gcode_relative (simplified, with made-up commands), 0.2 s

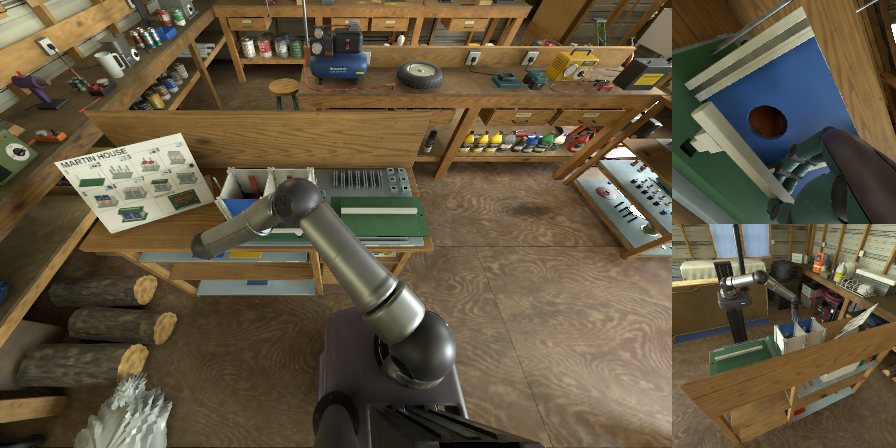R 470 455 87, 22 -38 -90, 97 2 23, 9, tips 15 34 124, 23 58 125, 7 58 125, -10 43 56, -22 41 53. Base. Head 0 56. Camera 13 157 808, 56 0 -83, 0 -100 0

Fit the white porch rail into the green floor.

G91 G1 X0.0 Y0.0 Z0.0 A0.0 B0.0 C0.0 S0.0
M100 (little) 0.3 -0.9 1.0
